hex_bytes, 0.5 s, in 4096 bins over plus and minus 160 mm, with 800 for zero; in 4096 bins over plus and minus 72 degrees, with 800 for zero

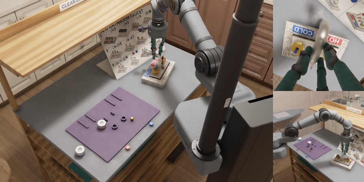R 111 944 1266, -1 100 1, -58 -1 81, 31. Base. Camera 1072, 0 70 72, 100 0 0

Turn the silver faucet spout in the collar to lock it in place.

8028017CD8087FF803AA5800800800
